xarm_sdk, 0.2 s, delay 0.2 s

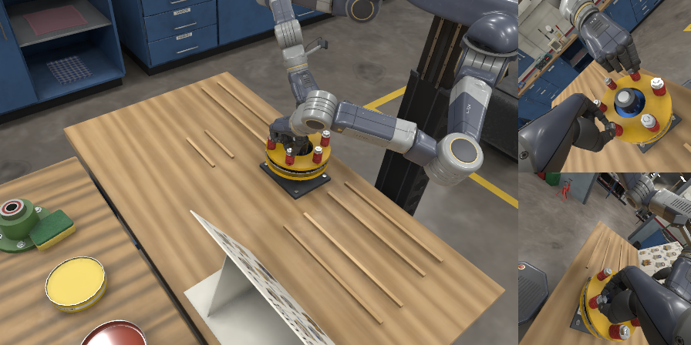R 377 -58 157, 0 0 -100, 4 100 0, 1, tips 11 37 124, 17 62 123, 6 45 63, -10 43 56, -22 42 51. L 507 33 157, 0 0 -100, 8 100 0, 2, tips 20 -35 124, 16 -60 124, 7 -45 63, -10 -43 56, -22 -42 51. Base. Camera 1051 695 896, -40 -59 -70, -85 53 4
right.set_servo_cartesian([376.8, -58.1, 157.0, 180.0, -0.2, 177.5])
right.set_gripper_position(11)
right.move_thumb(11.1, 37.4, 123.6)
right.move_index(16.7, 62.0, 123.4)
right.move_middle(6.3, 45.3, 63.1)
right.move_ring(-10.1, 43.1, 56.1)
right.move_little(-22.0, 41.6, 51.2)
left.set_servo_cartesian([506.5, 32.5, 157.4, -179.9, 0.0, 175.2])
left.set_gripper_position(20)
left.move_thumb(20.3, -35.3, 123.9)
left.move_index(15.7, -60.1, 124.4)
left.move_middle(6.7, -44.9, 62.9)
left.move_ring(-10.0, -42.6, 55.9)
left.move_little(-22.0, -42.1, 50.6)
base.move(0.0, 0.0, 0.0)

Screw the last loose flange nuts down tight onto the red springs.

right.set_servo_cartesian([374.8, -55.5, 157.4, 180.0, -0.3, 166.1])
right.set_gripper_position(0)
right.move_thumb(24.1, 74.4, 102.6)
right.move_index(21.2, 33.5, 109.5)
right.move_middle(6.3, 45.4, 63.0)
right.move_ring(-10.3, 43.4, 56.4)
right.move_little(-21.4, 41.7, 52.0)
left.set_servo_cartesian([507.0, 30.9, 157.7, -179.8, 0.4, 163.9])
left.set_gripper_position(0)
left.move_thumb(18.3, -71.3, 104.9)
left.move_index(22.8, -26.3, 105.9)
left.move_middle(6.7, -45.0, 62.8)
left.move_ring(-10.4, -42.1, 56.6)
left.move_little(-21.6, -42.1, 50.4)
base.move(0.0, -0.1, 0.0)
